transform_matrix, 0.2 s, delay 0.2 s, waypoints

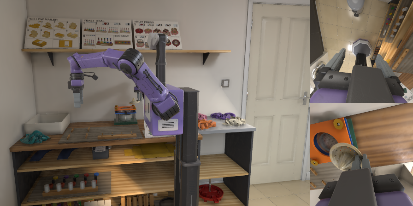R 88 -786 1070, -1 1 -100, -100 -1 1, 10. L 499 98 1208, 0 0 -100, 0 -100 0, 94. Base. Camera 323 1322 1417, -17 -97 -17, -98 18 0
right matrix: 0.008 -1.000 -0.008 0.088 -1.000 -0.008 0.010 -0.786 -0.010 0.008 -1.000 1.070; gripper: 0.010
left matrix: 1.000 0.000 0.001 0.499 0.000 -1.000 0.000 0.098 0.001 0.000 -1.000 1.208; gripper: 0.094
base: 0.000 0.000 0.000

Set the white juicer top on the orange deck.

right matrix: 0.009 -1.000 -0.002 0.165 -1.000 -0.009 -0.002 -0.823 0.002 0.002 -1.000 1.057; gripper: 0.000
